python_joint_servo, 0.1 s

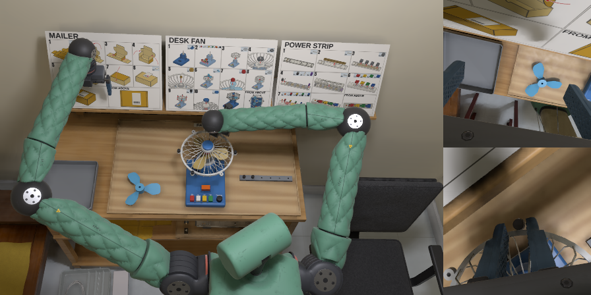R joints 122 16 -104 109 -89 88 -66, 691 96 226, 44 -20 -87, -41 -91 0, 21. L joints 153 59 -133 85 116 -106 18, 706 584 430, 0 0 -100, 0 -100 0, 110. Torso joints 508. Camera -361 220 1762, 53 -7 -85, -2 -100 7
right.servo_j([2.128, 0.276, -1.813, 1.909, -1.561, 1.532, -1.144])
right.gripper.move(0.021)
left.servo_j([2.662, 1.031, -2.328, 1.481, 2.032, -1.845, 0.310])
left.gripper.move(0.110)
torso.move(0.508)

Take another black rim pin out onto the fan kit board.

right.servo_j([2.125, 0.274, -1.815, 1.906, -1.563, 1.531, -1.145])
left.servo_j([2.662, 1.033, -2.328, 1.480, 2.032, -1.844, 0.309])
